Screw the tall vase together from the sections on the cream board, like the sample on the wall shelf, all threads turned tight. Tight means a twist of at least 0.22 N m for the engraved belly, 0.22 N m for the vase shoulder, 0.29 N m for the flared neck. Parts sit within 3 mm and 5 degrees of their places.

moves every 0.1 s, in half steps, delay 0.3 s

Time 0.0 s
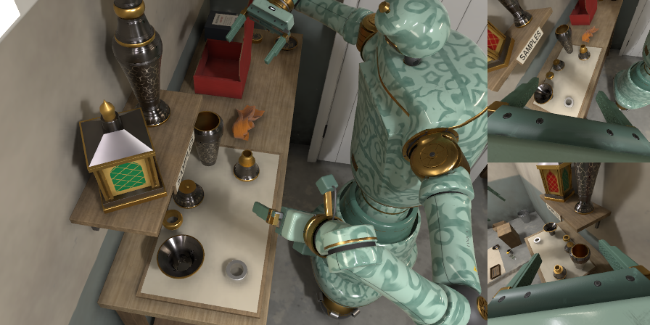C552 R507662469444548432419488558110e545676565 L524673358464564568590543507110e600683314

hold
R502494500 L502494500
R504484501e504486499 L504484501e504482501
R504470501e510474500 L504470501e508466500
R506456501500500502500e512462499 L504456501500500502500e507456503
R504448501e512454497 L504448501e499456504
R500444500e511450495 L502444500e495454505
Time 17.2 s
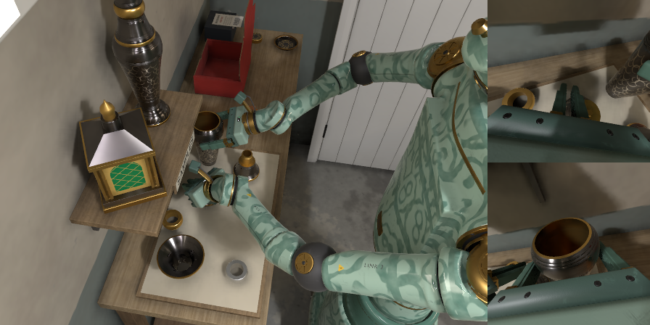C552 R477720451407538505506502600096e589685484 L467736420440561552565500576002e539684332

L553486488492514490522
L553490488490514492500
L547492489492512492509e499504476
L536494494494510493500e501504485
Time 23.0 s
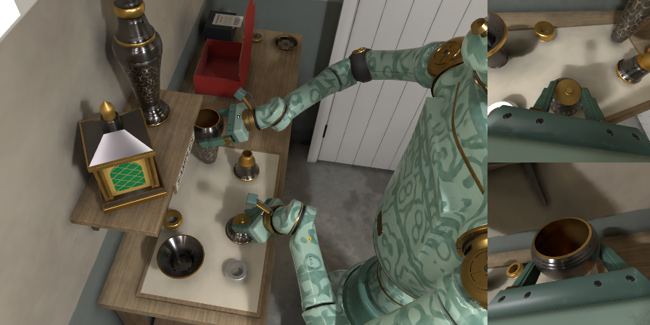C552 R477716450408538504505501600095e589682485 L503739392443571541558499581048e551701299

R536468416500480502500
R539470409498480500500
R537472408498480500500
R537472410500480502500 L503498497502500502500
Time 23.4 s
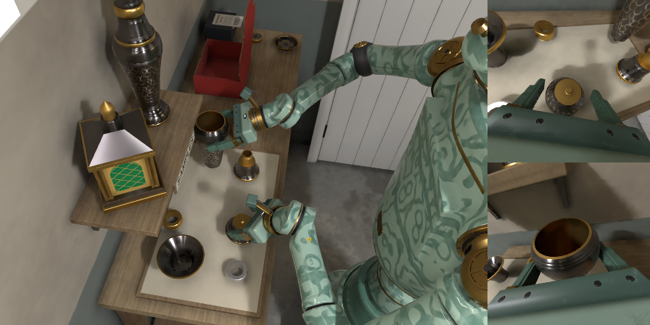C552 R483708436408538491491501600095e589680487 L503739392443571541558499581101e552701299

R539474409500480502500 L509498494505500505500
R541478407498480500500 L514500489507500513500
R539480409498480500500 L519500485510500518500
R538486412500480500500 L525500482515500521500
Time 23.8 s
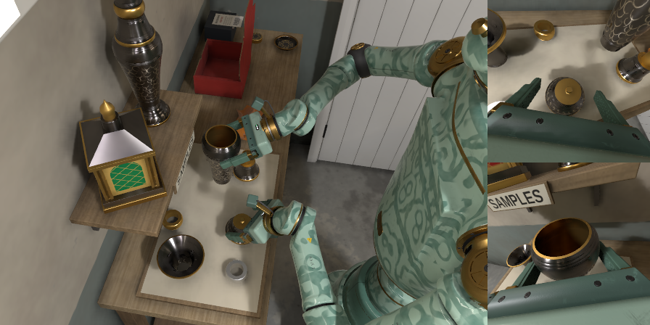C552 R491703417410538478476501597095e586681485 L504739392443570542558499582102e552701298

R536490416500482502500 L531500481518500525500
R532500431500486502500 L531500481517500523500
R524508450500490500500 L525498482515500519500
R514512470498492500500 L518498488510502516500
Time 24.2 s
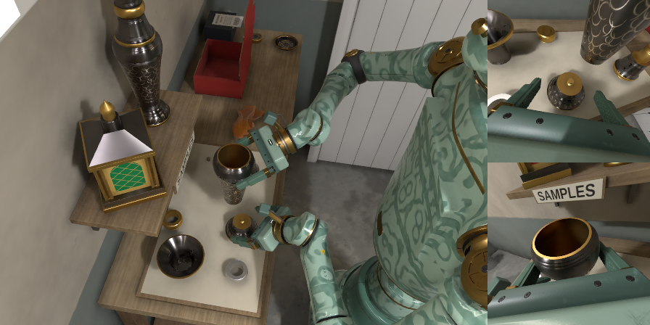C552 R499700399414538465463501593095e582684480 L508740389434558547558499582102e560704291

R507512486 L513500493507502511500
R503508497
R502504500 L504500499
R502502500
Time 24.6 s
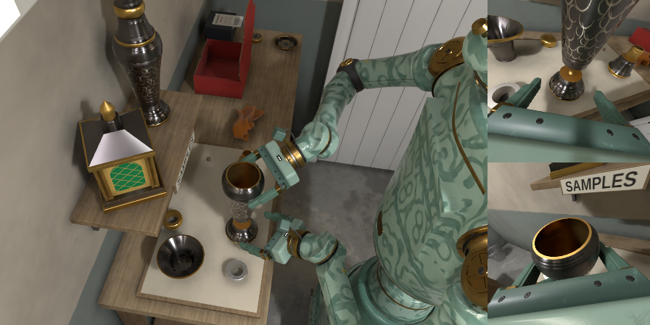C552 R503702389417537459457502590095e581686476 L512740386428544553559500581102e566706286

hold
hold
hold
hold
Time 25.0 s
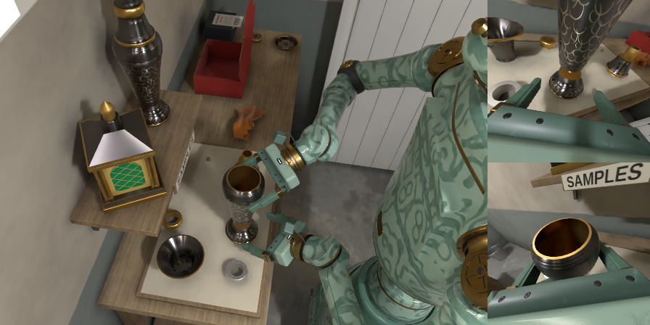C552 R504703389417537459457502590095e581687476 L513740385427543553559500581102e566706285

R502498502
R503502503
R503508503
R502512502
R502512500
R502510500
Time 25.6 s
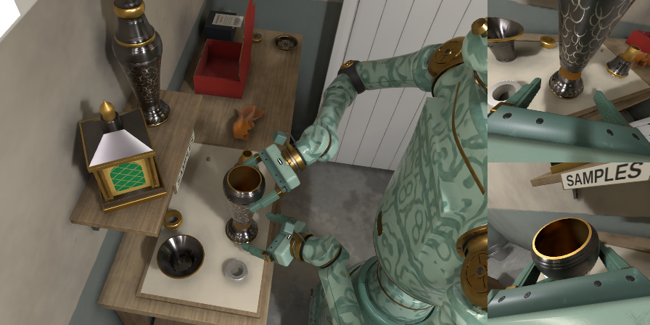C552 R504704389417537459457502590095e582687477 L513740385427543553559500581102e566706286

R502508500
R502508500
hold
hold
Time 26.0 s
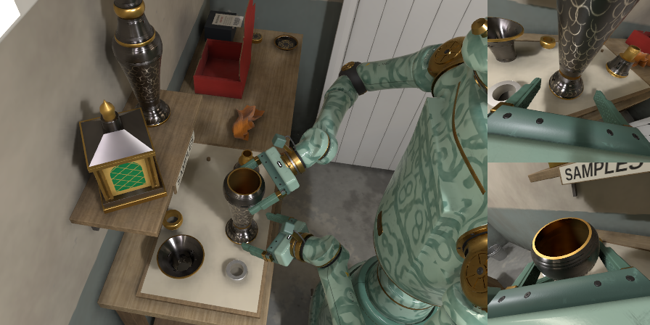C552 R504707389417537459457502590095e583688476 L513740385427543553559500581102e566706286

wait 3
R502502502502500498514
hold
R502502500500500500500
R502500500
